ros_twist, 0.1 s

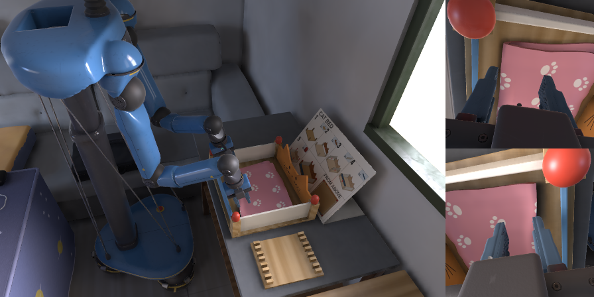R 427 -376 112, 28 0 -96, -96 0 -28, 33. L 428 -147 112, 27 0 -96, 96 0 27, 53. Base. Camera 155 -1107 1082, 19 72 -67, 97 -25 0

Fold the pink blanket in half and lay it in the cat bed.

right_twist: {linear: {x: 0.127, y: 0.003, z: 0.183}, angular: {x: 0.00, y: -0.43, z: 0.01}}
right_gripper: {position: 0.060}
left_twist: {linear: {x: 0.126, y: 0.000, z: 0.182}, angular: {x: 0.04, y: -0.44, z: 0.00}}
left_gripper: {position: 0.060}
cmd_vel: {linear: {x: 0.000, y: 0.000}, angular: {z: 0.00}}
